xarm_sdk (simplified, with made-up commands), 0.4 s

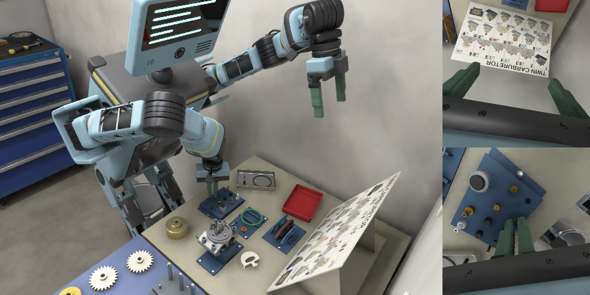R 318 30 41, 2 0 -100, -65 -76 -1, 7. L 622 125 473, 32 0 -95, 0 100 0, 110. Base. Camera 894 -598 833, -54 62 -57, 74 67 3
right.set_servo_cartesian([318.0, 30.4, 41.3, -179.5, -0.8, -40.2])
right.set_gripper_position(55)
left.set_servo_cartesian([622.3, 125.2, 473.2, -179.9, 18.7, -179.9])
left.set_gripper_position(850)
base.move(0.0, 0.0, 0.0)

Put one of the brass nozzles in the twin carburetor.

right.set_servo_cartesian([318.7, 29.6, 52.3, -179.5, -0.8, -40.2])
right.set_gripper_position(2)
base.move(0.0, -0.1, 0.0)
